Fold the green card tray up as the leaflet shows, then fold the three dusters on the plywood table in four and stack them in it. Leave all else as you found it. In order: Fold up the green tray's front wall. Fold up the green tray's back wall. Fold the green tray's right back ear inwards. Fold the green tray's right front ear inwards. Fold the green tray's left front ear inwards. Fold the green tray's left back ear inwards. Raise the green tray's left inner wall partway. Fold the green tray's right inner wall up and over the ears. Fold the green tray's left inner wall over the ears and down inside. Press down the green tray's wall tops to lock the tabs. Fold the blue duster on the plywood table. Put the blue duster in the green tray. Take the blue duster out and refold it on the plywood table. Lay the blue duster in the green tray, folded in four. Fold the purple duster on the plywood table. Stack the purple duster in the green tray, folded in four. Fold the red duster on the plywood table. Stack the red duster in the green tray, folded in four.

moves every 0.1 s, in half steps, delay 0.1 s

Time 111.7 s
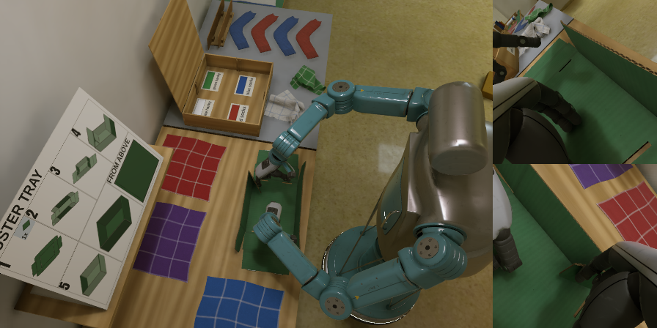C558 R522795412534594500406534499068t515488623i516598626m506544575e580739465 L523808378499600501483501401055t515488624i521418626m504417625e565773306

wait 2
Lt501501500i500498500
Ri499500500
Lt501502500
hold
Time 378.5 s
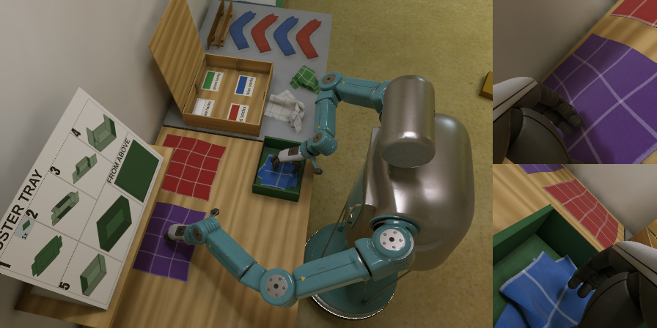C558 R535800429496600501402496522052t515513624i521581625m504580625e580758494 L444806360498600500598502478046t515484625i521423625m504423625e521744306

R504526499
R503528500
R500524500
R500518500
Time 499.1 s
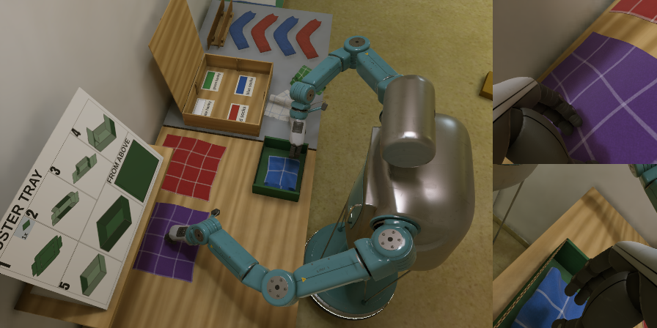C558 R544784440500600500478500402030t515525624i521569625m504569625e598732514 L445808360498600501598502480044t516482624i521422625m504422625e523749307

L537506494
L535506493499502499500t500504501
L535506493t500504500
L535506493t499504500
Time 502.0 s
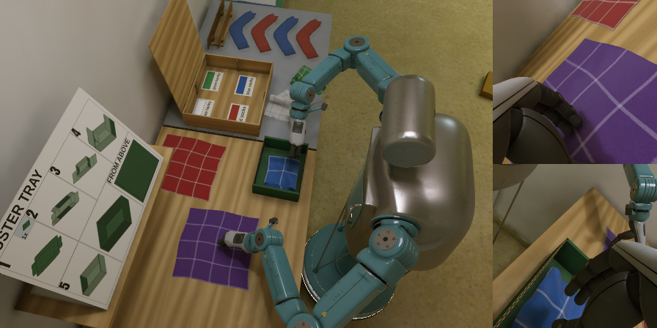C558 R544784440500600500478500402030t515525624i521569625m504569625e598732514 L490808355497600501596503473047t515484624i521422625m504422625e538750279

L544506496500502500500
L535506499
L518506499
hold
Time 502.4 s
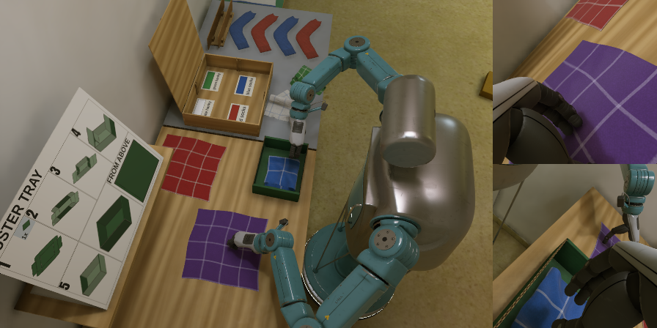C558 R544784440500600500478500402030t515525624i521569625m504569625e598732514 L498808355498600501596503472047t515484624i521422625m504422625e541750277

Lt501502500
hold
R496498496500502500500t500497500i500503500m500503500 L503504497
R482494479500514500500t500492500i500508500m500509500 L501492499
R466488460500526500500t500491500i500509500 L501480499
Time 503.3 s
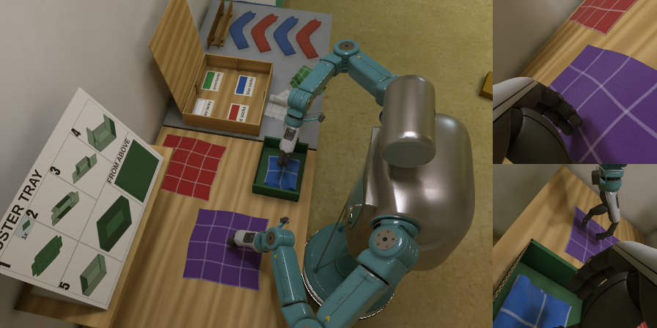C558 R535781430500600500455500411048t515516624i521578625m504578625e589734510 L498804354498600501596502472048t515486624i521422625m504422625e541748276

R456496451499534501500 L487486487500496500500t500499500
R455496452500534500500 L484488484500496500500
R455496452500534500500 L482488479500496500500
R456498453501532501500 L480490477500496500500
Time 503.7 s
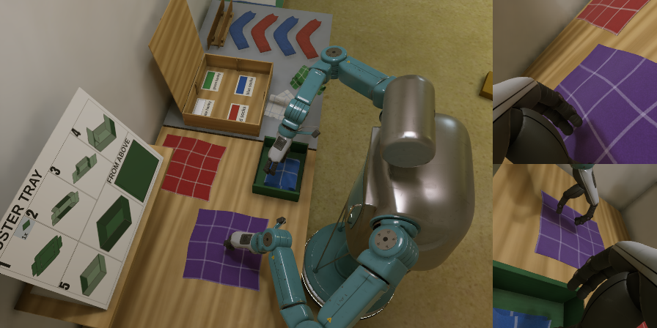C558 R525781419501600500434500424048t515515624i521578625m504578625e577735503 L495801352498600501597502475048t515485624i521422625m504422625e541746275

R456500453501532501500 L479490476500496500500
R455502452499534501500 L477492475500496500500
R455504452499534501500 L477494475500496500500e503482489
R453504453500534503500 L477496475500496500500
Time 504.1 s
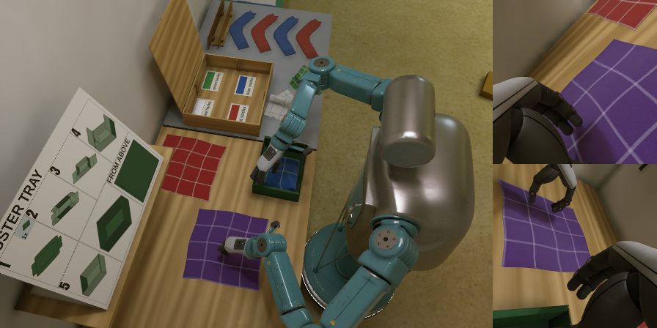C558 R515781409500600500418500443048t515515624i521578625m504578625e566737492 L490799346498600501597502478047t515485624i521422625m504422625e542744272

R452508452500532503500 L479496476500496500500
R452512452500532503500e460506432 L480498477500496500500
R452516452500534503500 L480500477
R450518453500534503500 L480504477500498500500
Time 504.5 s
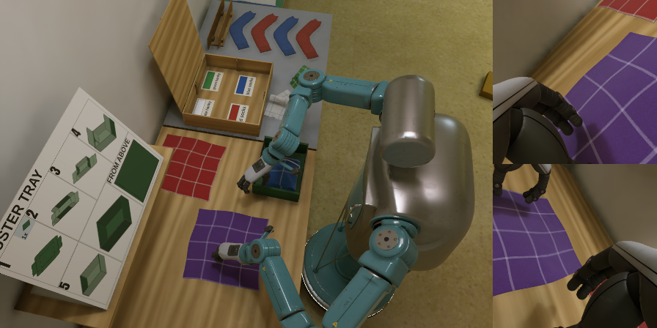C558 R505782399499600500407499464048t515515624i521578625m504578625e556739479 L486798341498600500598502481047t515485624i521422625m504422625e543741271

R455524455500532500500 L479506476500496500500
R456526456499532501500 L477508477500496500500
R459528459500532503500 L479510479500496500500
R459530462500532503500 L482512482
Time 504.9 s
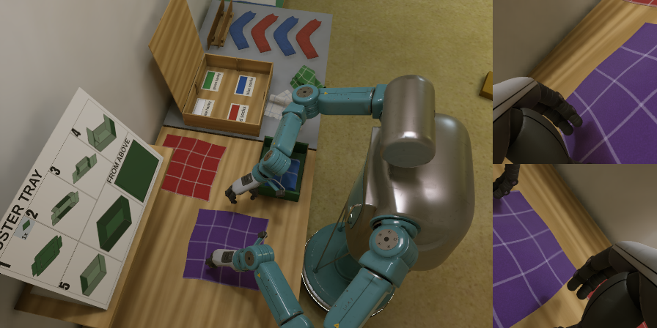C558 R496787391499600500401499485048t515515624i521578625m504578625e550742463 L482799337498600500598502483047t515485624i521422625m504422625e543740270

R460544463500532500500 L486512486500498500500
R465560465500530500500e498518422 L489514489500498500500
R473570473501522501500e504522434 L493522493
R482568482500514503500e510524450 L494526494
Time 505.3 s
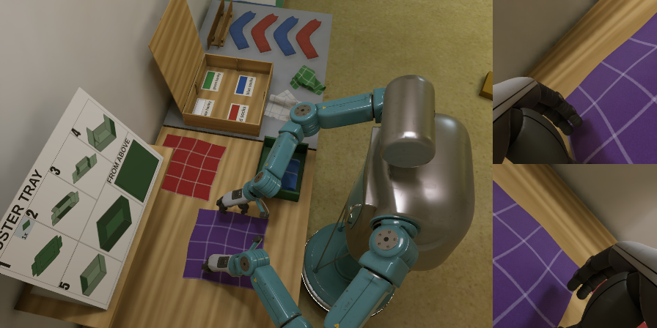C558 R487797382499600500401499510048t515515624i521578625m504578625e549745446 L478802334498600500599502484047t515485624i521422625m504422625e544741269

R491546492499508501500 L499516499
L500506500
hold
hold
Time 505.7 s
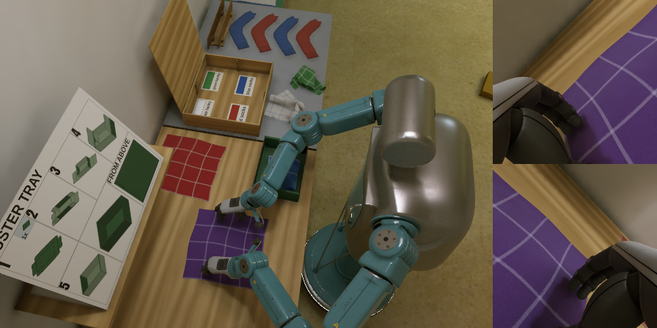C558 R485805381498600500401498515048t515515624i521578625m504578625e550749439 L478805333498600501599502484047t515485624i521422625m504422625e544742270

hold
R500506500 L500504500
R500512500 L500510500
R500514500 L500514500
R500514500 L500512500
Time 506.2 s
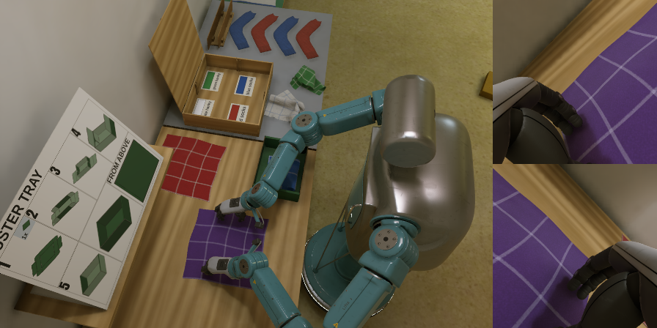C558 R485806381498600500401498515048t515515624i521578625m504578625e550749439 L478806333498600500599502484047t515485624i521422625m504422625e544742270

R500514500 L501510499
R500512500 L501510499
L500508500
hold
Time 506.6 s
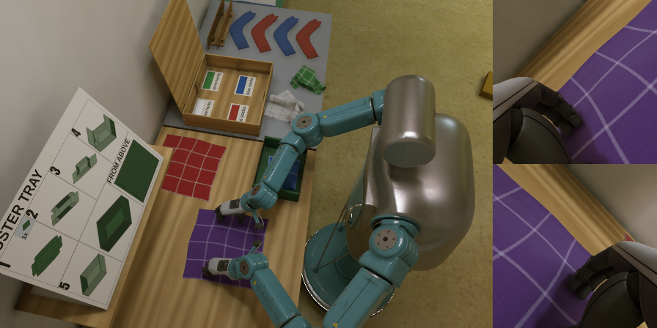C558 R485808381498600500401498515048t515515624i521578625m504578625e551750438 L478808333498600501599502484047t515485624i521422625m504422625e544743270

R500506500
Rt501500500
hold
Rt501505500i500495500m500495500 Lt500495500i500504500m500505500
R500506500501500501500
Ri500495500m500495500 Li500504500m500505500
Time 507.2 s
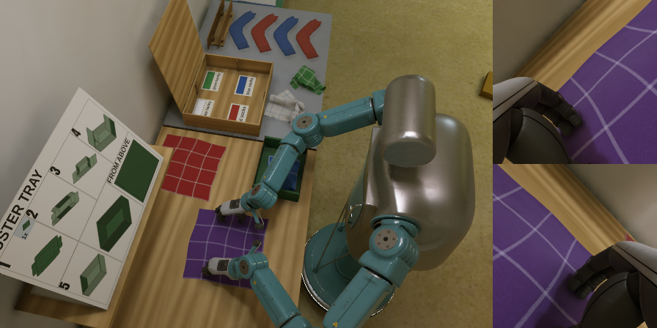C558 R485808381499600500401499515047t515516624i521577625m504577625e551751438 L478808333498600501599502484047t515485624i521423625m504423625e544743271

Rt501504500i500495500m500495500 Lt501495500i500504500m500505500
Rt501504500i500495500m500495500 Li500504500m500505500
Rt501505500i500495500m500495500 Lt501495500i500504500m500505500
Ri500495500m500495500 Lt501495500i500504500m500505500
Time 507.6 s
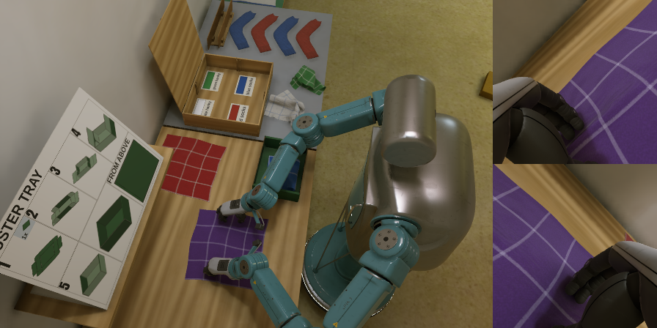C558 R485808381498600500401498515038t515518624i521570625m504570625e551751438 L478808333498600501599502484038t514482624i521428625m504430625e544743271

Rt501505500i500495500m500495500 Lt501495500i500504500m500505500
Rt500505500i500495500m500495500 Lt500494500i500504500m500505500
Rt500505500i500495500m500495500 Lt500494500i500504500m500505500
Rt500506500i500495500m500495500 Lt500494500i500504500m500505500
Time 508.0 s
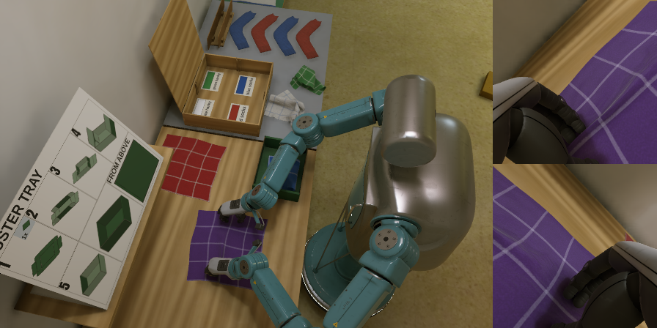C558 R485808381498600500401498515030t515520624i521565625m504565625e551751438 L478808333498600501599502484031t515480625i521433625m504435625e544743271

Rt501506500i500495500m500495500 Lt501493500i500504501m500505500
Rt501507500i500495500m500495500 Lt501493500i500504501m500505500
Rt501507500i500494500m500495500 Lt501493500i500505500m500506500
Rt500507500i500494500m500495500 Lt500493499i500507499m500506499
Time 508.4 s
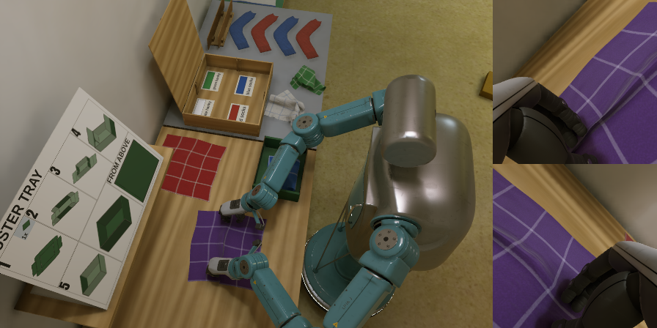C558 R485808380498600500401498515019t515524625i521558626m504558625e551750438 L478808333498600501599502484019t515474625i521438626m504442626e544743271

Rt500507500i500494500m500494500 Lt500492499i500507499m500506499
Rt500507499i500494499m500494499 Li500506500m500505500
Rt501508499i500493498m500494499 Lt500494500i500505500m500505500
Rt501507500m500495500 Lt500494500i500505500m500505500
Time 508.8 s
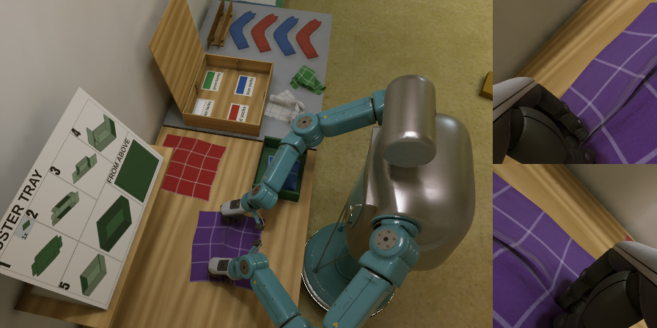C558 R485808380498600500401498515006t515531625i521552626m504551625e551750438 L478808333498600501599502484006t515468625i521445625m504448625e544743271

Lt500494500i500506499
Rt501506498m501498499 Lt500492500i500506499
Rt502519493i498489495m501493496 Lt501490498i500506498m501503499
Rt504529488i497482492m501490494 Lt502478492i498513494m501508496
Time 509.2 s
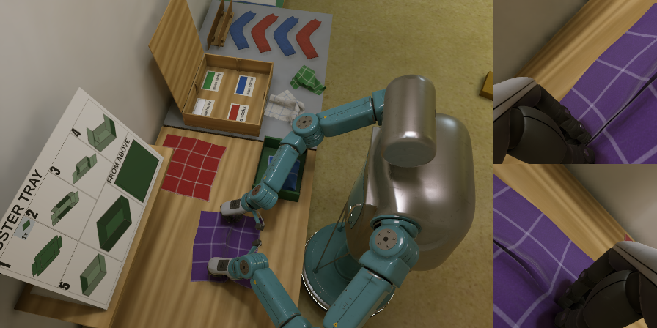C558 R485808380498600500401498515000t515534625i521549625m504549626e551750438 L478808333498600501599502484001t515466626i521449626m504451626e544743271

Rt504531487i498481491m501489494 Lt503468486i497520491m501511494
Lt504466484i497522489m501512493
Lt504467485
Ri498482491
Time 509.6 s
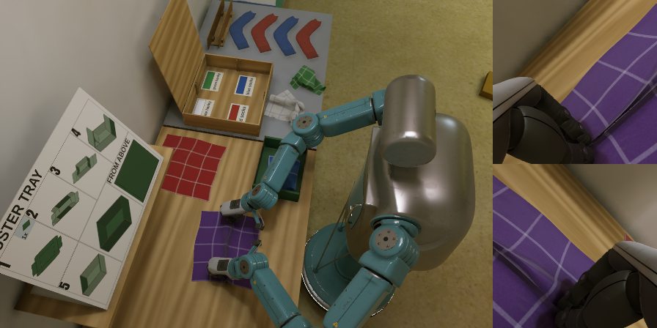C558 R485808380498600500401498515000t515534625i521547624m504547625e551751438 L478808333498600501599503484000t515465626i521451625m503452626e544743270

Rm501490495 Li497520490
hold
hold
Rm500490494
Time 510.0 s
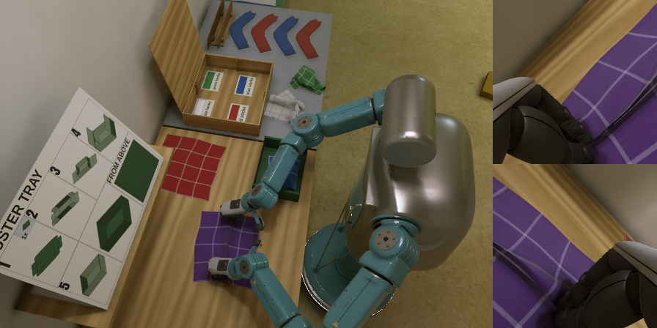C558 R485808380498600500401498515000t515534625i521547624m505547626e551751438 L478808333498600501599503484000t515465625i521450625m504452626e544743270

hold
hold
hold
hold
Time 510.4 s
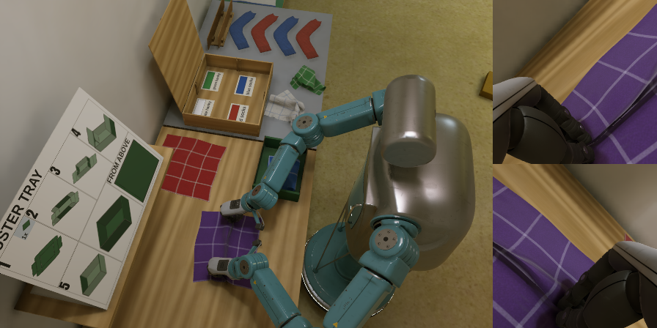C558 R485808380498600500401498515000t514535625i521547625m504546625e551751438 L478808333498600501599503484000t515465625i521450625m504452626e544743270

R500492503 L501492499
R500474503 L501474499
R499462501 L499462499
R499460501500502500500 L499458501
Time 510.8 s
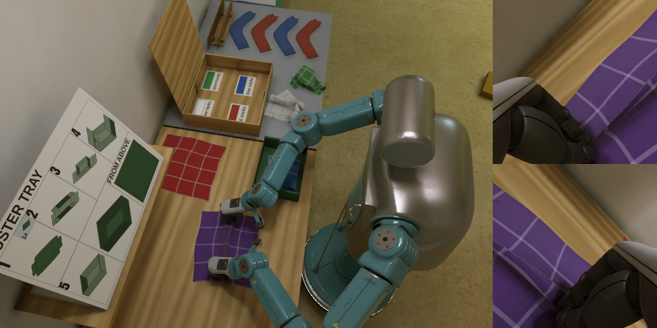C558 R485805381498600500401498515000t514535625i521547625m504546625e550750439 L478805333498600501599502484000t515465625i521450625m504452626e544742270

R499460501 L496458504
R497460503500502500500 L494458506500502500500
R497462506 L492460506
R496462507500502500500e490474507 L490460507500502500500
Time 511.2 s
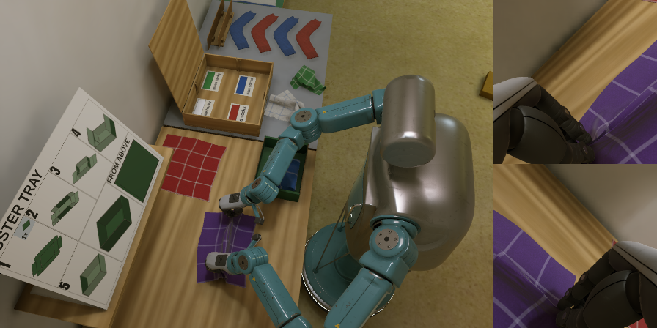C558 R485798381498600500401498516000t514535625i521547625m504546625e549746440 L477797334498600501599502484000t515465625i521450625m504452626e543739269

R494462508e487464507 L489462511500504500500
R492464509501502499500e489462506 L489464511
R492466511501504499500e492468506 L486466511499504499500
R492466511500506500500 L484466513500504500500
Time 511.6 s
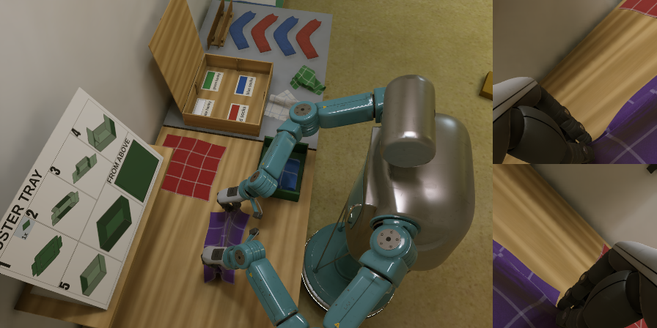C558 R484789383498600501402498518000t514535625i521547625m504546625e547740442 L475788336498600500598502482000t515465625i521450625m504452626e542737270

R489466514 L482468516500504500500
R487468516500504500500 L480470517500504500500
R484470518500506500500e494472508 L477472520500504500500
R483470520500506500500e493462510 L476472521500506500500e479488518
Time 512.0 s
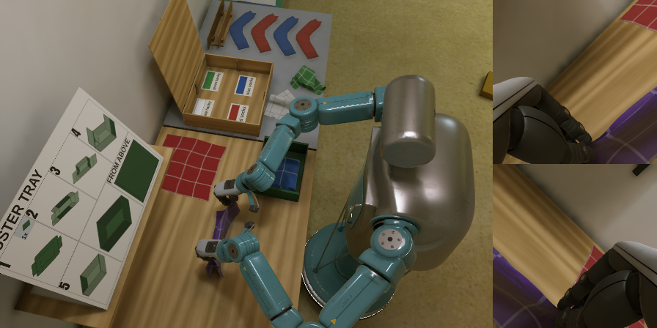C558 R482782386498600501402498521000t514535625i521547625m504546625e546736443 L471782339498600500598502479000t515465625i521450625m504452626e538736273

R483470523500504500500e496468510 L475472523
R484472521500504500500e499480507 L476476521500504500500
R489484514e499490504 L486486514
hold
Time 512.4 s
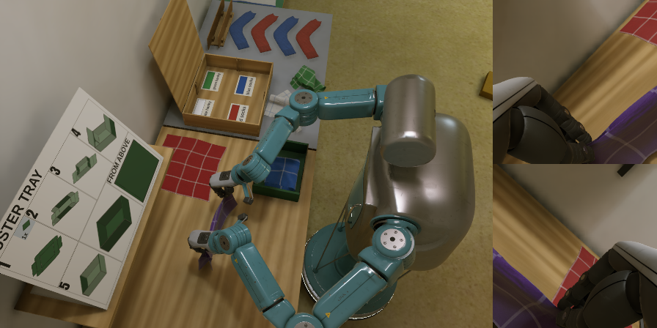C558 R478775391498600501403498525000t514535625i521547625m504546625e545729445 L466776344498600500597502475000t515465625i521450625m504452626e533734278

hold
L499498499
hold
R500500500
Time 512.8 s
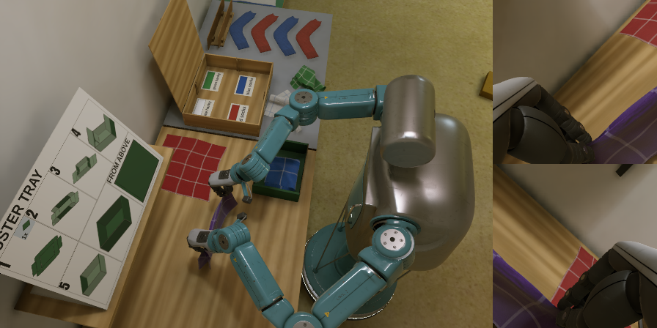C558 R478775391498600501403498525000t514535625i521547625m504546625e545729445 L465775344498600500597502475000t515465625i521450625m504452626e533734278

hold
hold
hold
hold
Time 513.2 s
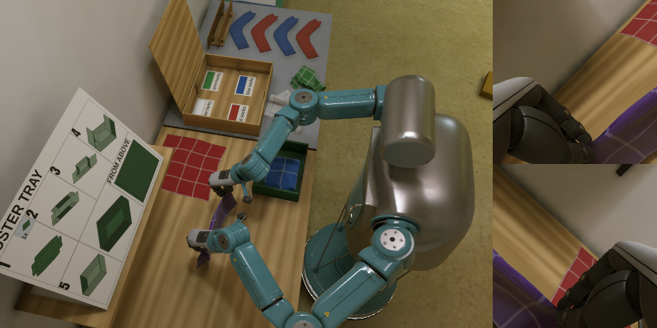C558 R478775391498600501403498525000t514535625i521547625m504546625e545729445 L465775344498600500597502475000t515465625i521450625m504452626e533734278

hold
hold
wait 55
R503502500 L503502500
R510512499500500503500 L511514500501500504500
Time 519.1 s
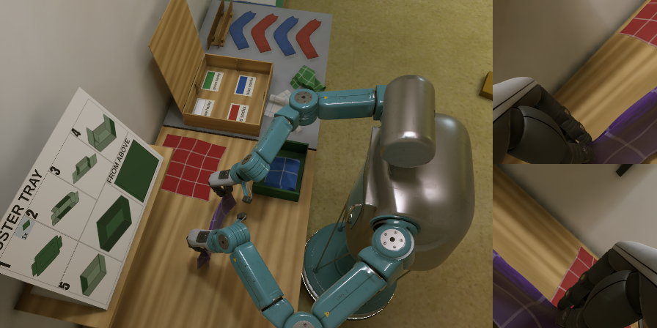C558 R478775391498600501403498525000t514535625i521547625m504546625e545729445 L465775344498600500597502475000t515465625i521450625m504452626e533734278

R520524497501500507500 L520524497501500507500
R528530494503500508500 L527528496503500508500
R531528494503502508500 L530526496503502508500
R533524496503502508500 L531526494503502508500
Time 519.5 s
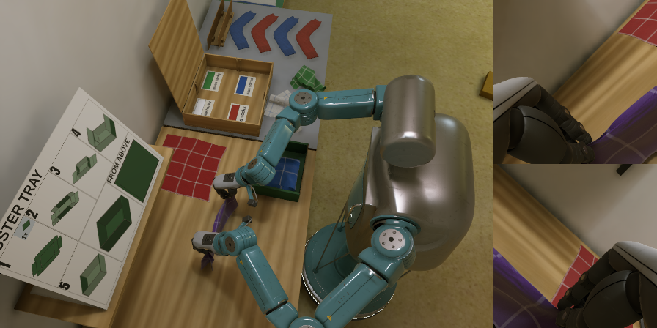C558 R481779390494600502403494525000t514535625i521547625m504546625e545732447 L469779344494600502597506475000t515465625i521450625m504452626e536736275

R535522496503502508500 L531524494503502508500
R537520494503502508500 L534522494503502508500
R535522493503502508500 L537522494501502510500
R535522493503502508500 L534522494501500510500
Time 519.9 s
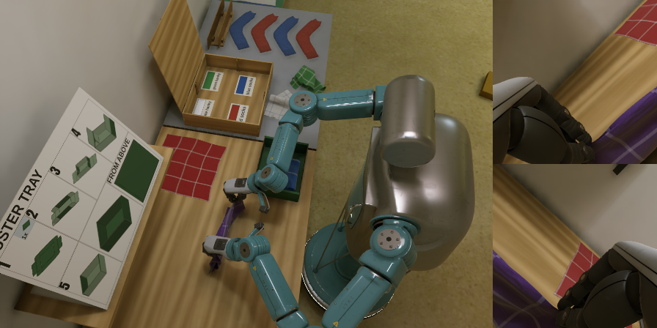C558 R488784389487599504404487526000t514535625i521547625m504546625e546736449 L475784343488599504596513474000t515465625i521450625m504452626e541737270

R534522494503500508500e508534503 L531524494503500508500
R533524493501500507500e511538500 L531524494503502508500
R531526494501502507500e511540497 L531526494501502507500
R533526493501502507500e514540494 L531526494501502507500
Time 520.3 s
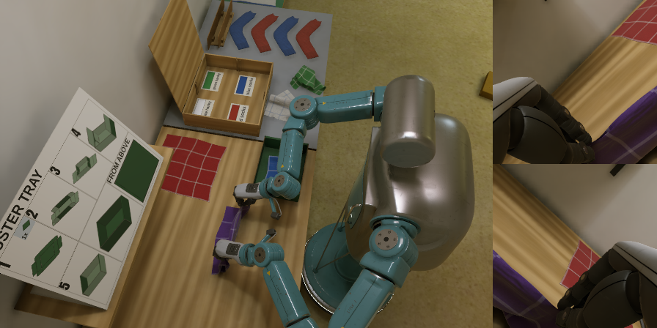C558 R495789388481598505406480526000t514535625i521547625m504546625e548742449 L482789341481598505594520474000t515465625i521450625m504452626e547738266

R531526494503502508500e514538494 L530528493501502507500
R531524494503502508500e516538493 L530526493503502508500
R531528491503502506500e518544493 L530526493504500507500
R531528491503500506500e523548491 L527526493503500506500
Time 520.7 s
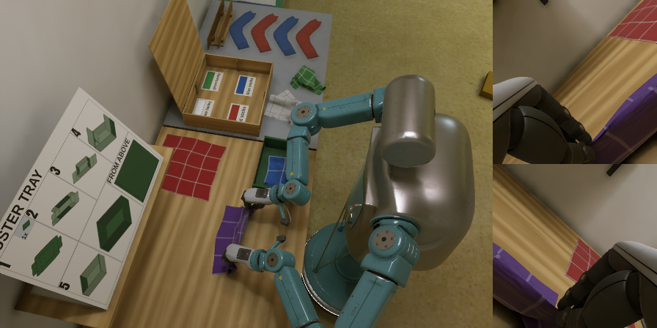C558 R502794386475597507407474527000t514535625i521547625m504546625e551750448 L488795340475597507593526472000t515465625i521450625m504452626e551739263

R530528493503500508500e525548491 L528528494501500507500
R530528493503500508500e527546493 L530528493501500507500
R531528491501500507500e528544491 L531528491501500507500
R531524491501500504500e528544491 L531524491
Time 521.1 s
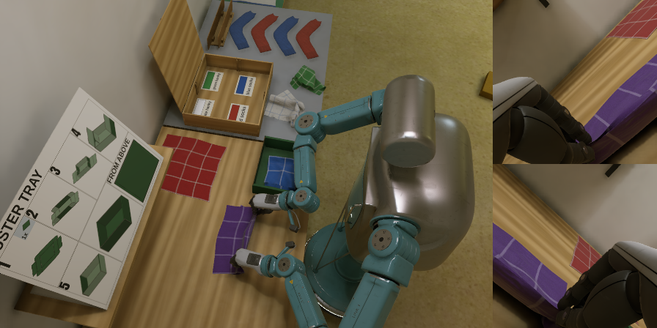C558 R508800385470595509409469527000t514535625i521547625m504546625e556760446 L494800339470595509591531473000t515465625i521450625m504452626e555740262

R533522493501500504500e531542491 L531522491501500504500
R534520491e533540490 L531518491
R534516491e531536491 L531514491
R523508494e520522494 L521510496
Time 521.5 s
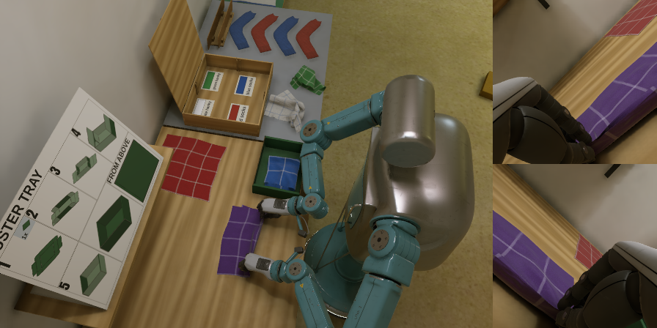C558 R514805383467594510410466527000t514535625i521547625m504546625e562769445 L501805337467594510590534473000t515465625i521450625m504452626e558741260

hold
hold
L501500499
hold
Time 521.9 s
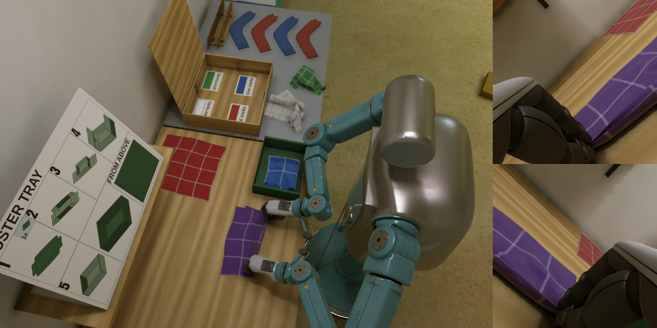C558 R517806382467594510410466527000t514535625i521547625m504546625e565772444 L503806336467594510590534473000t515465625i521450625m504452626e559741260

L500500500
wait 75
L501498499499500499500
R501498499500500497500t503521492i499492496m501499498e507510499 L501498499499500496500t502477491i499511495m501503497
R501498499499500496500t501502498i500509500m500513500 L501498499499500496500t501497497i500491501m500489500
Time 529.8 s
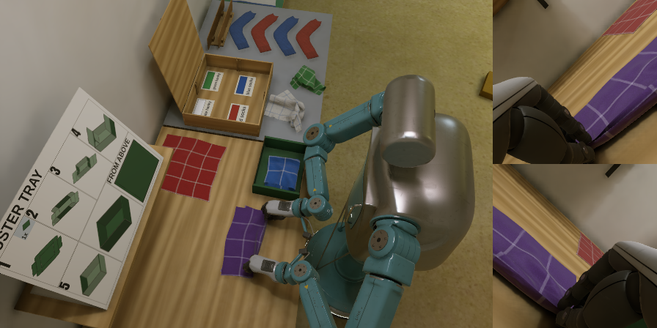C558 R517806382468594510410466527000t514535625i521547625m504546625e565772444 L504806336468594510590534473000t515465625i521450625m504452626e559740260

R503498500497500494500t501489500i500522501m500519501 L501498499499500496500t500512499i500481500m500480500
R503498500499500496500t501485501m500522501 L501496499499500496500t500515499i500481500m500482500
R503498500499500496500t500486501i500517500m500514500 L503496500499500496500i500484499m500486500
R501496499499500496500t500494500i500507500m500507500 L503498500499500496500t500506500i500493500
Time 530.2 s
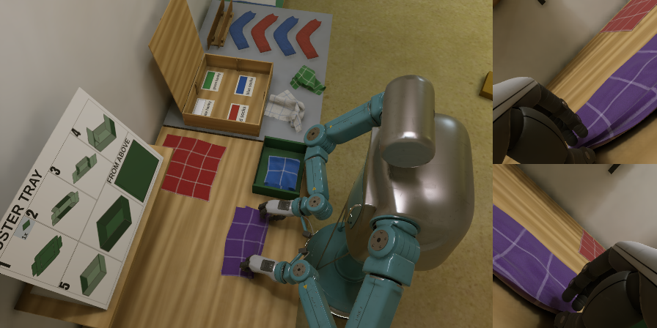C558 R518805382471595509409470527021t515529624i521565626m504564626e566773444 L504806336471595509591530473021t515472624i521435626m504435625e559740259

R501496499499500496500i500502500 L501498499499500496500i500498500m500497500
R501498499499500496500m500501500 L501498499499500496500
R501496499499500493500 L500496500499500493500
R500488500497500489500 L500488500497500489500
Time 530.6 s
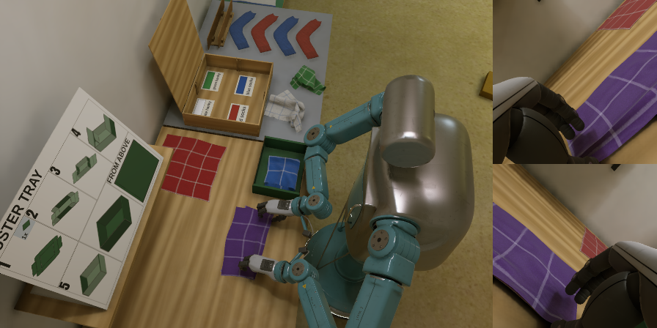C558 R518805382474596508408473527034t515523624i521571626m504571626e566773444 L505805336474596508592527473034t515478624i521429625m504429625e559739259

R499482501496500484500 L499480501496500484500
R499478501496500484500e487486501 L499478501496500484500
R496476501496500484500e482478501 L497476503496500484500
R493472501496500484500e476470504 L493474501496500484500
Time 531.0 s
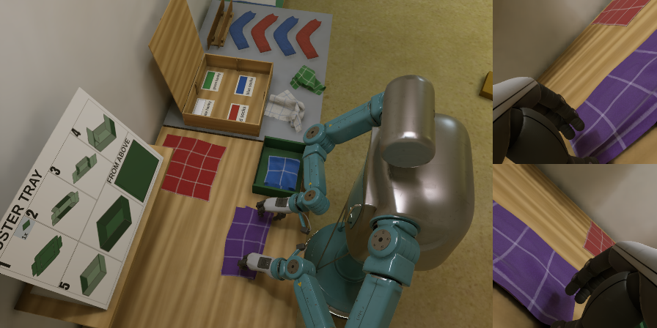C558 R519802382482598505406481528034t515522624i521571626m504571625e564771444 L505802336482598505594519472034t515478624i521429625m504429625e557737259

R489472503496500487500e472466506 L487472504497500486500
R484472504497500489500e470462507 L484472504496500487500
R480474506497500489500e473462507 L482472504497500489500
R486480503497500492500e482474504 L487482501499500493500
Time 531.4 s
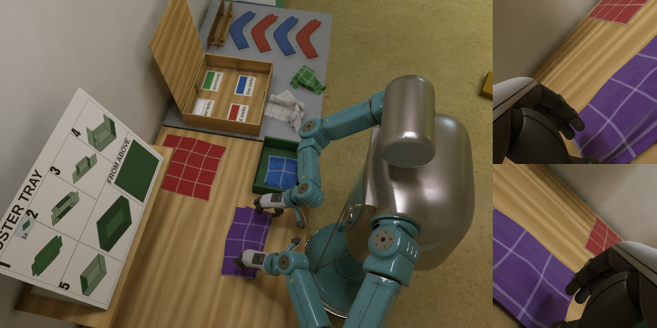C558 R517796382493600502404493528034t515522624i521571626m504571625e559765445 L503796336493600502596507472034t515478624i521429625m504429625e555735260

Re493490501
hold
hold
R479502501499498490500e489482503
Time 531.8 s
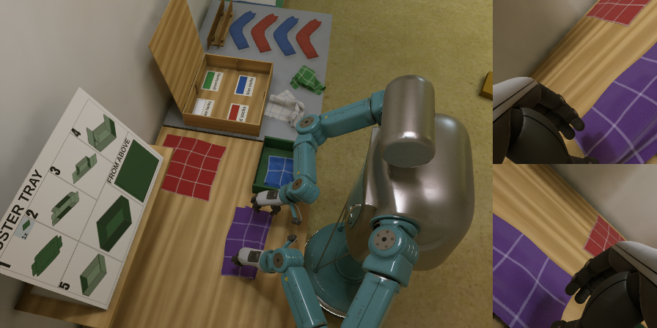C558 R515793383497600501404497528034t515522624i521571626m504571625e556761445 L502794336497600501596504472034t515478624i521429625m504429625e553735261

R456504501494494480500e479464504
R445504499493492476500e475456503
R446506500493492476500e477456497
R448510499494494475500e479456490
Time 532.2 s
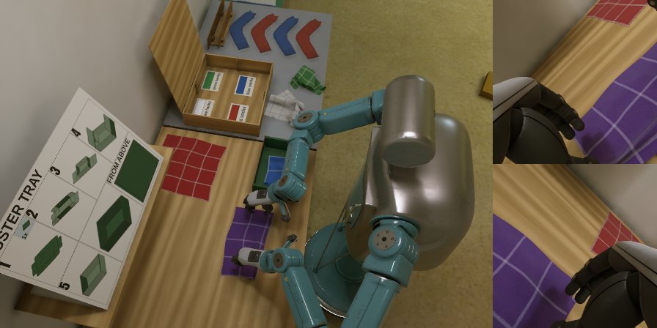C558 R508794383508600498404509525034t515522624i521571626m504571625e553755446 L502794337497600501596504472034t515478624i521429625m504429625e553735261

R448514499494494475500e482456479
R446520497494494475500e484460468
R449526497493494476500e489466458
R465536499496496482500e493478462
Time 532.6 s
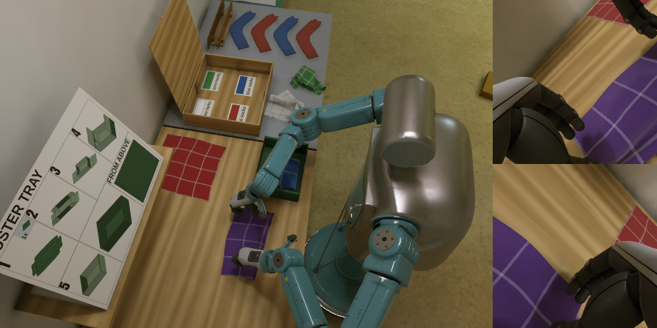C558 R499797382525597495406526520034t515522624i521571626m504571625e549746441 L502794337497600501596504472034t515478624i521429625m504429625e553735261

R479540501499498490500e499490473
R492528503499500496500e500498489
hold
hold
